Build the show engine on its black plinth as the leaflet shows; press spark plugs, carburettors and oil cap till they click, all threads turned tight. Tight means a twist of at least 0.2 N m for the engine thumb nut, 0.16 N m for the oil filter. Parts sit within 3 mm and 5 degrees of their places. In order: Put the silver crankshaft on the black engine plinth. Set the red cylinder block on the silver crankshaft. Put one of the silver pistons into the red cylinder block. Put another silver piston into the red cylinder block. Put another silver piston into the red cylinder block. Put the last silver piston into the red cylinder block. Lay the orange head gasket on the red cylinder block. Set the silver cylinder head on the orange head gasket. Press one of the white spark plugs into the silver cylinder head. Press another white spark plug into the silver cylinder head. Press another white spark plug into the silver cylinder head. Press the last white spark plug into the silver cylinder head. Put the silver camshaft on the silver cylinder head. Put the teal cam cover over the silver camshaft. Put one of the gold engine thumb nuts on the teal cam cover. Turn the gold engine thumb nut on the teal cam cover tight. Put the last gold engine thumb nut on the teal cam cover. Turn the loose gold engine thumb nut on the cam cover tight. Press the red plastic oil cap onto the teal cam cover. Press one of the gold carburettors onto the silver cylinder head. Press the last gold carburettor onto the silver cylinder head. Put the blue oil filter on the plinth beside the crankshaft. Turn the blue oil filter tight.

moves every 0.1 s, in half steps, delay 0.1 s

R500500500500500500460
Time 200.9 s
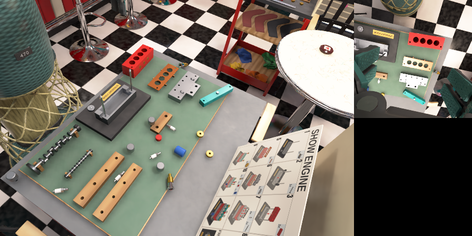C553 R474602440500600500556500583112e416544333

R497490497500502500460
R493474488500506500460
R480484463500516500460
R462514431500530500469
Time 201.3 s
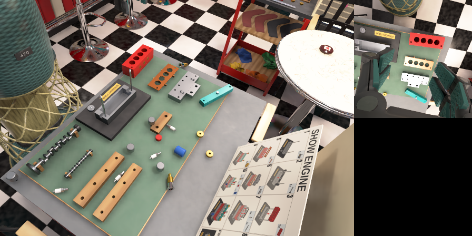C553 R472599436500600500561500580061e413542330

R450538408500538500500
R448546403500542500500
R447548405500542500500
R448548407501542502500
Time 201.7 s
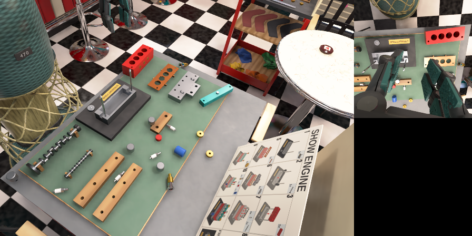C553 R461608416501600500581499558046e399543312

R447548405501542502500
R449548404499540503500
R448550407498540501500
R448550407498542501500
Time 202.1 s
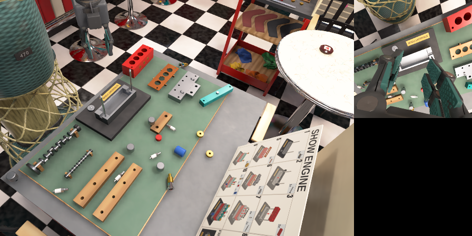C553 R450619395501600500595499530046e381545296

R448548407500542500500
R450548406501542502500
R450548406499542503500
R450548406498540501500
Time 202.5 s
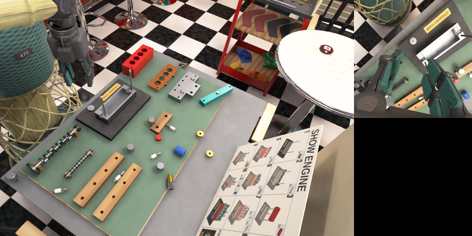C553 R439630375500600501600500499046e362551283

R450548406498540501500
R448548407500542500500e405544455
R448552407498542501500e403550456
R451556410498540501500
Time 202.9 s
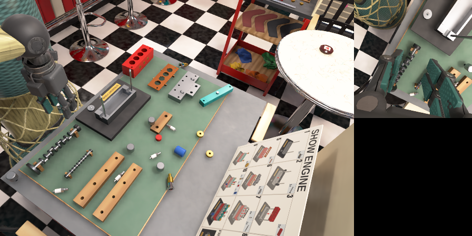C553 R427641354501600501595500468046e340560273

R459564424498532501500
R470572445498524501500
R485566469498514501500
R495546489
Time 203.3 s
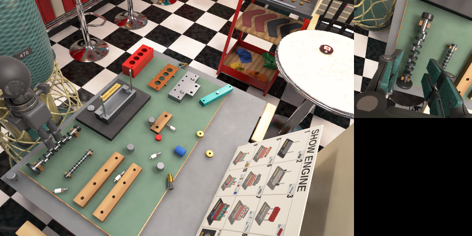C553 R420655341500600501587500451046e328570268

R499524498
hold
R501502502
hold
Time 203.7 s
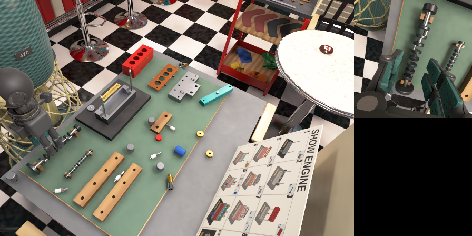C553 R420659341500600500587500451046e329571268

hold
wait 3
R501498502500502500500
hold
R501498502500500500500
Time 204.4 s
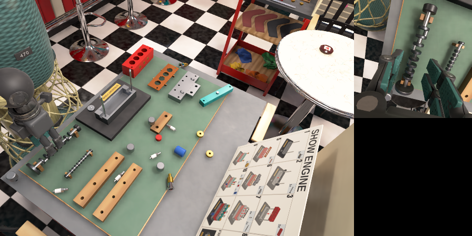C553 R420659341500600500587500450046e329571268

R500500500
R502504499
R501514497
R498524496
R499532498500498500500
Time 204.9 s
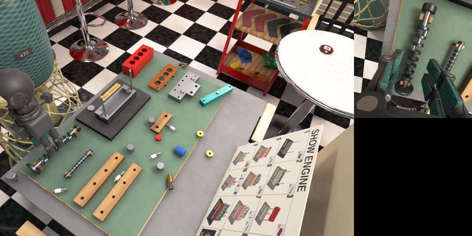C553 R421661341500600500587500450046e330572267

R500534500
R500526500
R500516500
hold
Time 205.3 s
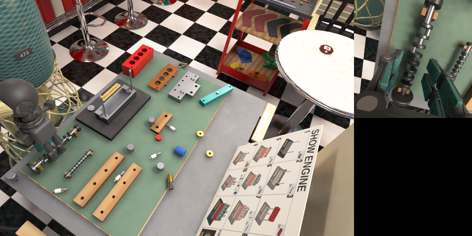C553 R420667340500600500587500451046e331574267

hold
R501500502500500500460
R501500502500500500460e498508496
R500500500500500500460
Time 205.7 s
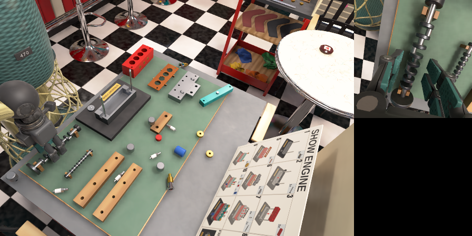C553 R420668340500600500587500451032e331575266

R502500499500500500477
hold
hold
R502484499
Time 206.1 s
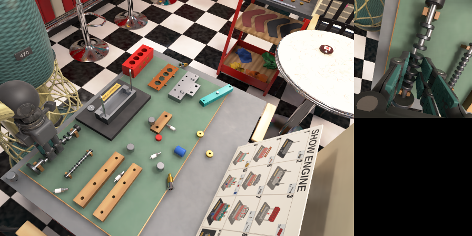C553 R420668340500600500587500451023e331575266

R502466499
R503446501
R504440509
R519442535
